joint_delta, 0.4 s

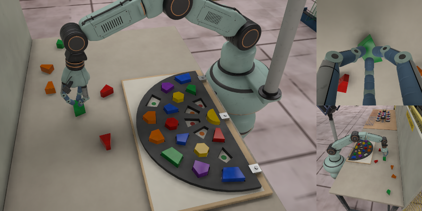R joints -11 50 52 -1 65 61, 679 135 63, 14 3 -99, 65 -76 7, 14, tips 0 -15 147, 13 8 146, -13 8 146. Torso joints 308. Base. Camera 583 918 742, -19 -70 -69, -97 24 2

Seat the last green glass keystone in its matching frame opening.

R501503487500588499501t500500500i500500500m499500500 B500500500
